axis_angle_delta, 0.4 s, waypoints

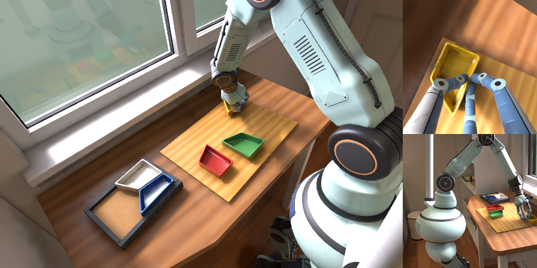R 389 -292 857, -5 -48 -88, -96 28 -10, 7, tips 0 -11 148, 10 6 147, -10 7 148. Base. Camera 68 443 1505, 41 -57 -71, -85 -52 -8

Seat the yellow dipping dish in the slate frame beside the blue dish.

position: 0.0 0.0 -0.1; rotation: -0.37 0.44 -0.81 0.7; gripper: 1.0; thumb: 0.0 2.5 -1.6; index: -2.7 -1.6 -2.1; middle: 2.7 -1.7 -2.2
base: 0.0 0.0 0.0
